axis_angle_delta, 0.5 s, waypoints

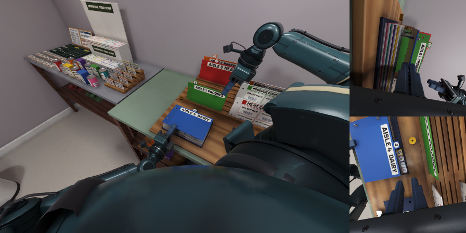R 303 -456 208, 20 16 -97, 42 -91 -7, 16. L 360 -232 65, 43 -90 0, 0 0 100, 2. Base. Head -35 49. Camera 93 -45 513, 54 -38 -75, -58 -81 0

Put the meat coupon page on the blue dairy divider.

right position: -9.5 -10.6 -1.9; rotation: -0.14 -0.99 -0.06 6.3
left position: 0.0 0.0 -0.1; rotation: -0.08 -0.45 -0.89 0.2; gripper: 0.0
base: 0.0 0.0 0.0
